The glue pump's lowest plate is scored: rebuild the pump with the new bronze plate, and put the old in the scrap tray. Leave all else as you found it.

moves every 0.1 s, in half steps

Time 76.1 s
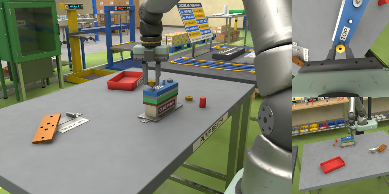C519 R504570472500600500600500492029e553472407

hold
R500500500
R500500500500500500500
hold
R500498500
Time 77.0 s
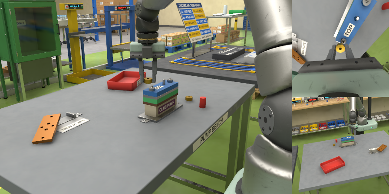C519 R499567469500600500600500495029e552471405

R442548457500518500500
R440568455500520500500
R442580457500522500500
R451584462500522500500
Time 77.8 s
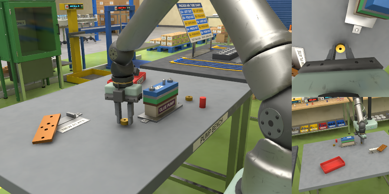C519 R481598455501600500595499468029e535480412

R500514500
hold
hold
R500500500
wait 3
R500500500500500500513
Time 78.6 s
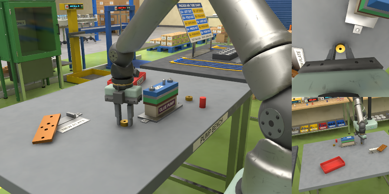C519 R481599455501600500595500468029e534481413

hold
hold
hold
R501492502
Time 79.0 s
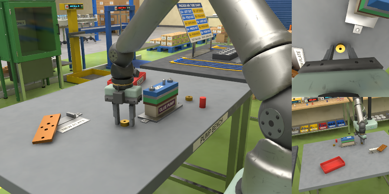C519 R481599455501600500595500468042e534481413

R501474502500502500500
R506448504500506500530
R512422511500510500500
R522408522500512500500
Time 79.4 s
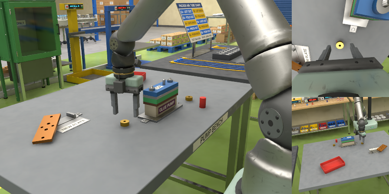C519 R483588457500600500593500464072e538476408

R538412537498512501500
R551426550498514501500
R563446560500514500500
R571466569500512500500
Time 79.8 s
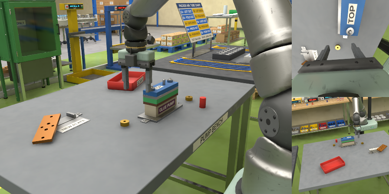C519 R494571467500600500589500455072e546472405

R574486574500514500500
R571504571500514500500
R563522560500512500500
R548536547500508500500
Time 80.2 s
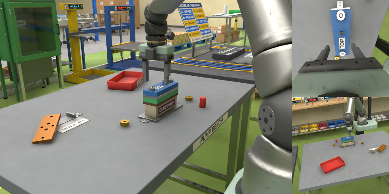C519 R509571482500600500584500446072e551475411

R523548524
R506550506502502499500
R500546500
R499534498
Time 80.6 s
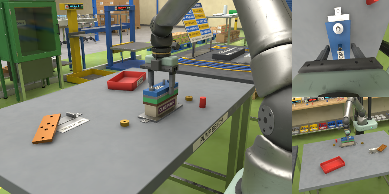C519 R513582485500600500583500444072e551479416

R500516500
hold
R500500500
hold
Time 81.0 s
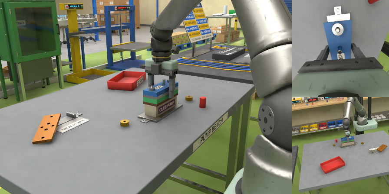C519 R513584485500600500583500444072e551480417

R500500500500500500460
R500500500500500500460
R498500501500500500460
R500500500500500500490
R500492500500500500490
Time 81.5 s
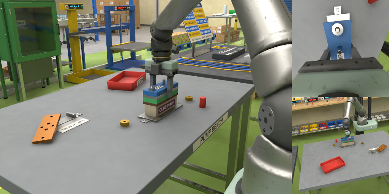C519 R513584485500600500583500444056e551480417

R500472500500500500490
R500448500
R499428503
R498416501
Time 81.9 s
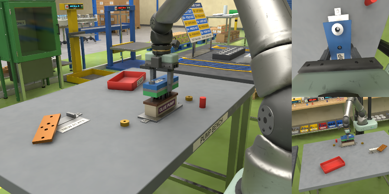C519 R513576485500600500583500444056e551477414

R498426501
R500446500
R500474500
hold
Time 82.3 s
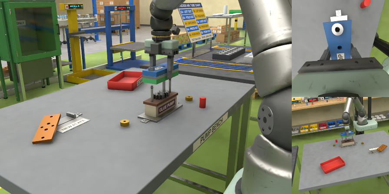C519 R513567485500600500583500444056e552475411

hold
hold
R517486488
R536484475
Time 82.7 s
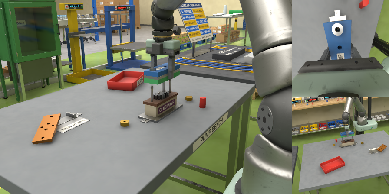C519 R515566484500600500583500444056e553474410

R560490460
R575504448
R579528447
R570552452
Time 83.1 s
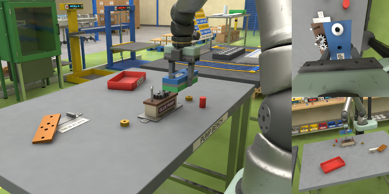C519 R531572473500600501583500444056e559467401

R551576465
R534586476
R518582485
R508568493
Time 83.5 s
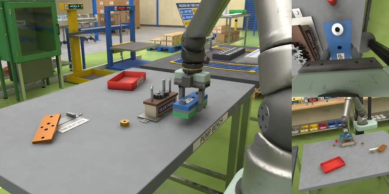C519 R537593468500600500583500444056e561471406

R501544497
R500520500
R500502500
hold
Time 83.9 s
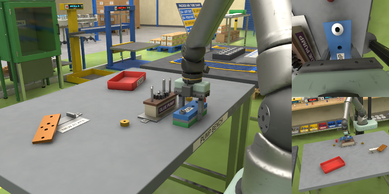C519 R537599468500600500583500444056e561474411

hold
R499500498500500500516
hold
R501502497
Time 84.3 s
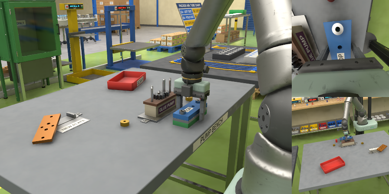C519 R537599468500600500583500444072e560474411

hold
R502498499
R500478500
R500458500
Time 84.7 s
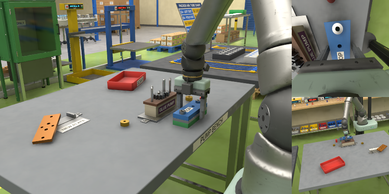C519 R537596468500600500583500444072e561473410

R500442500
R496434501
R474436511
R451442523500500500482
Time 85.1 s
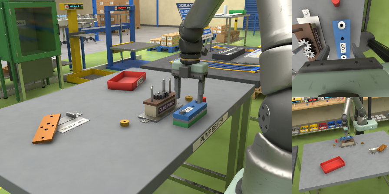C519 R533582470500600500583500444069e561468403

R429454533
R416464540
R411478542
R418494539
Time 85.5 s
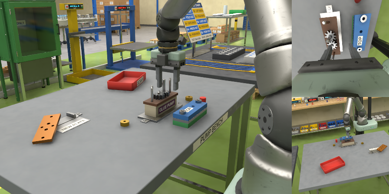C519 R515575479500600500583500444054e554472408

R447512525500500500500
R475522513
R493514505
R498506501
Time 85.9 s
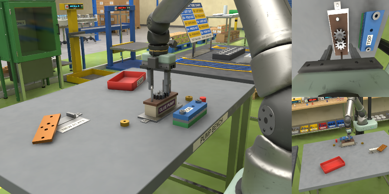C519 R510578482500600500583500444054e550476413

hold
hold
R500514500
R500526500
R500528500
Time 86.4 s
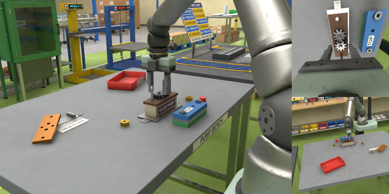C519 R510581482500600500583500444054e550477414

R500524500
R500514500
R500504500
hold
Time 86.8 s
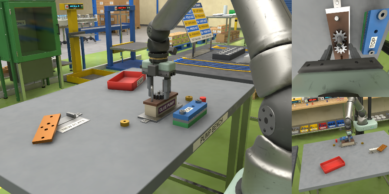C519 R510584482500600500583500444054e549478415

hold
R500500500500500500460
R500500500500500500460
R500500500500500500461
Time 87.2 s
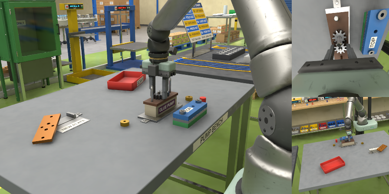C519 R510584481500600500583500444039e549478415

hold
R500496500
R500482500
R500462500
R500448500
